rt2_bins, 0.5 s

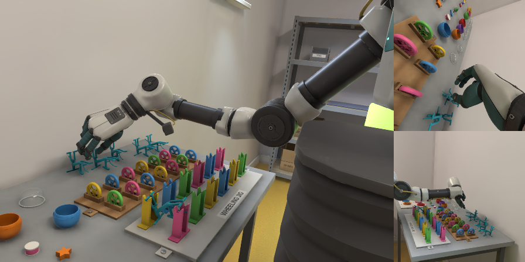R 634 -153 83, 58 -11 -81, 20 98 2, 21, tips 15 29 124, 24 65 125, 7 65 125, -10 40 66, -22 39 60. Base. Camera 137 419 359, 35 -90 -26, -92 -38 10

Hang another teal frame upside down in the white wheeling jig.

0 151 119 124 125 127 125 198 128 128 128 128 128 128 128 128 128 128 128 128 128 128 128 128 128 128
